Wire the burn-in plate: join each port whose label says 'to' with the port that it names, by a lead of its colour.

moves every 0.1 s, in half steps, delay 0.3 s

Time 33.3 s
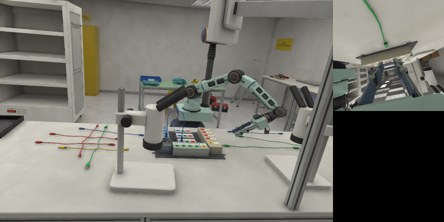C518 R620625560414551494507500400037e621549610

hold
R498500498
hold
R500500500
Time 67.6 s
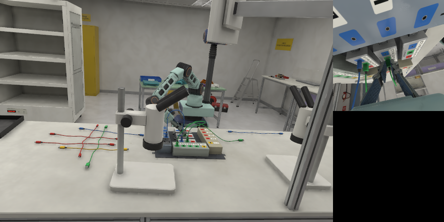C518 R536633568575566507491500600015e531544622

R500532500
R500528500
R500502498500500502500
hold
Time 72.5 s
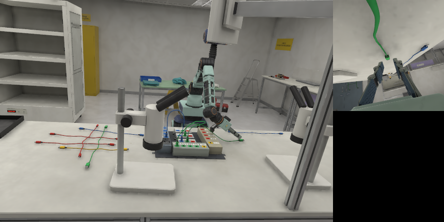C518 R630639582578558522473500596036e569532622

R504512500
R500504500
R500504500500500500464
hold
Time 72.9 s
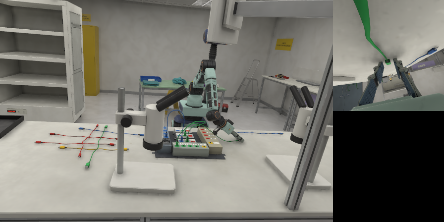C518 R635645583578559522473500596036e572534620

hold
hold
hold
hold
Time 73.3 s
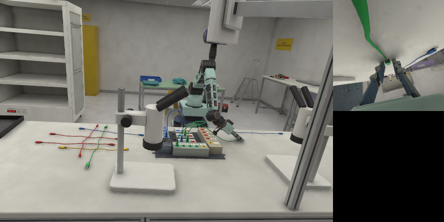C518 R635645584578559522473500596021e571535619

hold
hold
hold
hold
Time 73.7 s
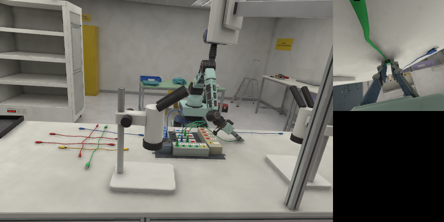C518 R635645584578559522473500596015e571535619

R477468489500502502500
R453434479498502504500
R433416472495502512500
R422420466495502520500
R420428464494502528500
R422430464492504536500
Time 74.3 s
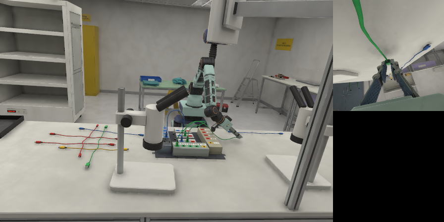C518 R628636581577561520474501597015e570531623

R424432466492506540500
R426434468492506542500
R424436466492504544500
R426436466492504544500
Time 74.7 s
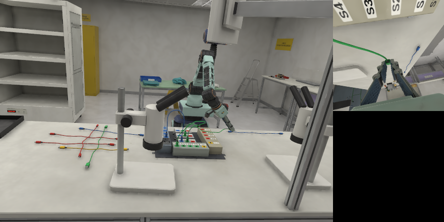C518 R611620573561578514477501597015e570519634

R426436466492506544500
R426438466492506544500
R424438464492506544500
R426440464494504544500
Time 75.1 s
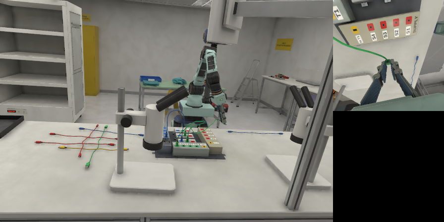C518 R595606566535594506481500598015e574513643

R424444462494504544500
R424450460494506544500
R424464454494506544500
R427484446493506546500
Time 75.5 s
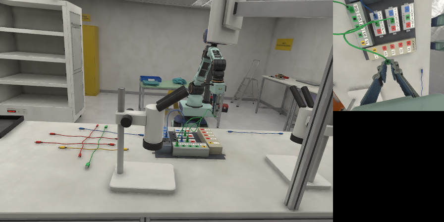C518 R578593558503600500485501599015e578512645

R446522435495504546500
R466554426496502544500
R482578423496502542500
R490590425496500536500
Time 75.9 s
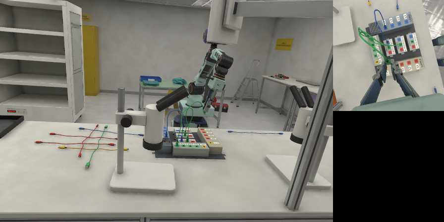C518 R561586548471596496490501600015e583517638

R492602431497500526500
R493608444497498516500
R494602466498498508500
R499586486
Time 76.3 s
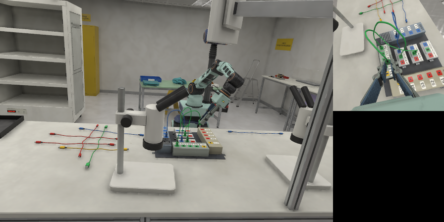C518 R557603531446584495492501600015e592535623

R500554496
hold
hold
hold
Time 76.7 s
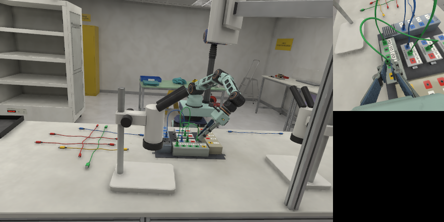C518 R556622525441580494492501600015e595550615

hold
hold
R500502500
R500506500
R500510500500500498500
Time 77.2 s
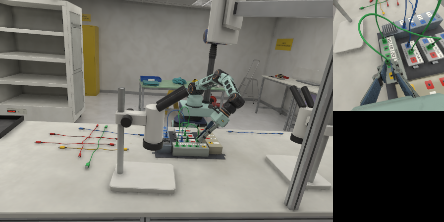C518 R556623525441581494492501600015e595551614

R500512500
R500512500
R500512500
R500510500
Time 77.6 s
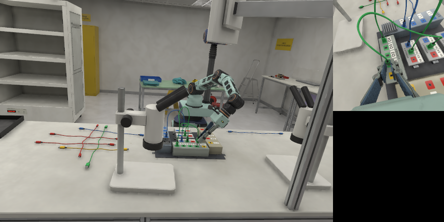C518 R556624525442581494492501600015e595551614

R500510500
R500510500
R502512500
R502512500
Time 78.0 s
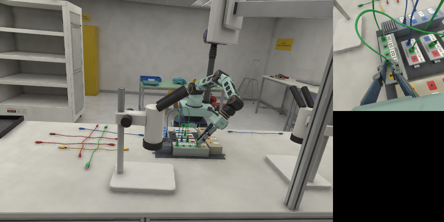C518 R556627525442581494492501600015e595552614

R500516500502500498500
R500520500
R502520500
R502522502
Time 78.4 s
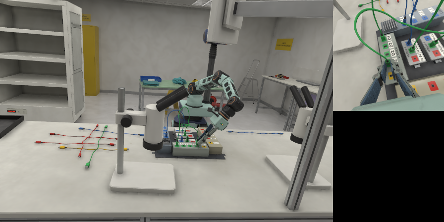C518 R556628525441581494492502600015e595553614

R500526502
R500530502
R500532500
R500536500
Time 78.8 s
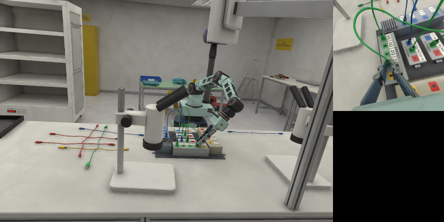C518 R556629525441581494492502600015e595553613

R500534502
R500538502
R500504498502500498500
hold
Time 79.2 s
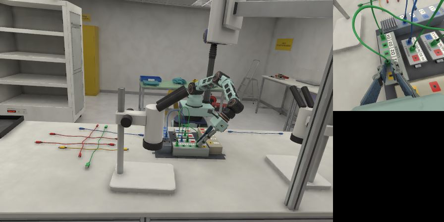C518 R556630525441580494492502600015e596554613

hold
hold
hold
hold
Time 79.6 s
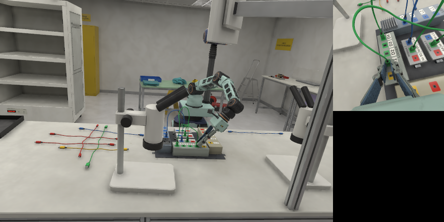C518 R556630524441581494492501600015e596554613

R500500500
hold
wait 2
R500500500500500500511
hold
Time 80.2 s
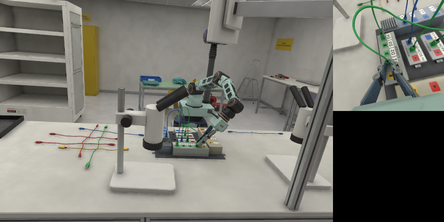C518 R556630524441581494492501600015e596554613

hold
hold
hold
hold
R514466501501502486500
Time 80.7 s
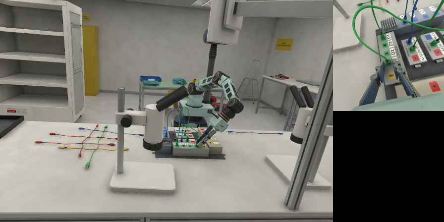C518 R556630525441581494492501600026e596554613

R524432503502502472500
R516416505504500456500
R504422502505500444500
R494418498502500436500
R494414502495498440500
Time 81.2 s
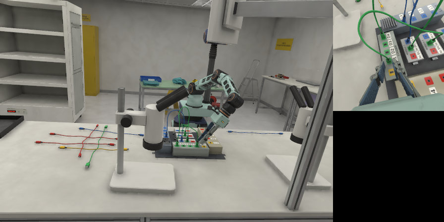C518 R559623525449586495492501600026e592549614

R496398508490498455500
R497386516490500469510
R498392536496502472500
R497410558502502468500
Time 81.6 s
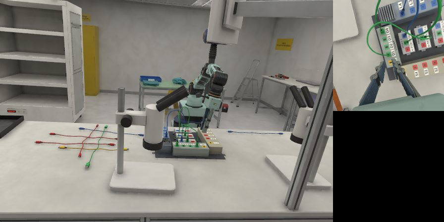C518 R559605525489599495492505600026e573540616

R495436582514502463500
R498462600522500463500
R498484606518500463500
R498496610510502464500
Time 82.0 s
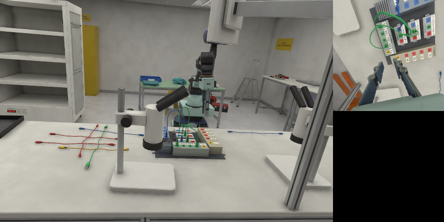C518 R559582533512599490494511599036e563528624

R494502616506504464500
R489506618504504462500
R484508613502504462500
R478510615502504464500
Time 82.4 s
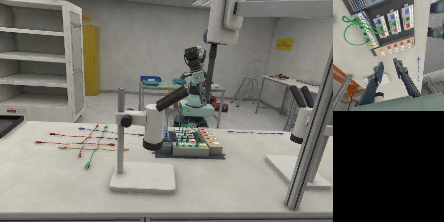C518 R559577555538592500496501600036e556517638

R468516610504502464500
R459524596504502464500
R450534529504502468500
R451538451502502472500
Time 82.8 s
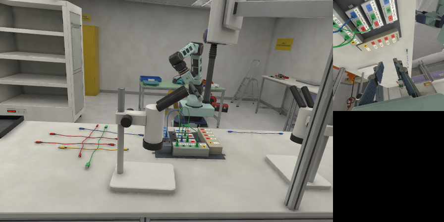C518 R556578580562579499500502600036e552507656

R463538412503500482500
R477530417503500490500
R491514451
R497506480
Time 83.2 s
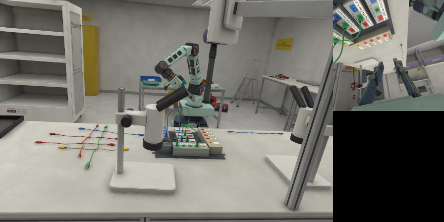C518 R546584586579561498502501600036e542512651

hold
hold
hold
B500497500
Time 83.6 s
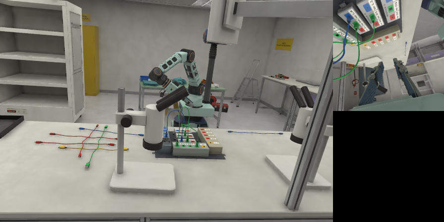C518 R543587574582558499501500600036e536521641

B499493500
B498489500
B498485500
B498482500
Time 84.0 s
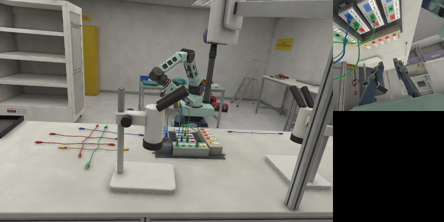C518 R543587574582558499502500600036e535521641

B498479501
B497476501
B496472501
B496470500
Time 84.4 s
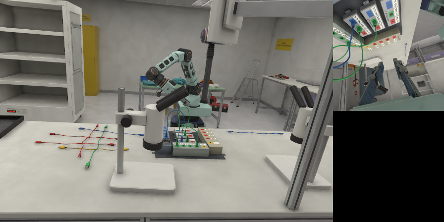C518 R537587575581558499502500600036e529521641

B496468500
B496466500
B496464501
B495463501
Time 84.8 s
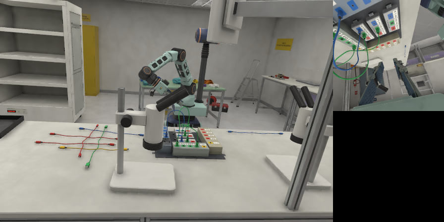C518 R525587575582558499502500600036e518521642

B495462501
B495461501
B495462500
B495462500
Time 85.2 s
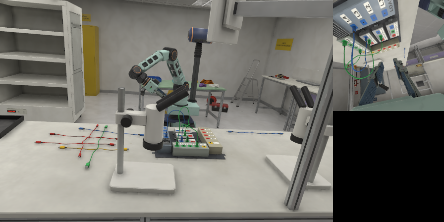C518 R510587575581558499501500600036e502521642

B495462501
B496463501
B496464501
B496466500
